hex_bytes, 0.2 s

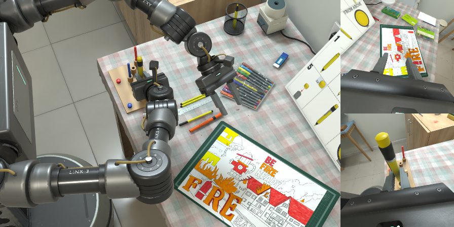R -97 1210 874, -34 50 79, 92 0 39, 15. L 179 1141 714, 49 61 -62, -79 0 -61, 50. Base. Camera 2107, 0 86 52, 100 0 0

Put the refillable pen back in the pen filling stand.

76980285A800800800FFF8008008008008008008CC800800800
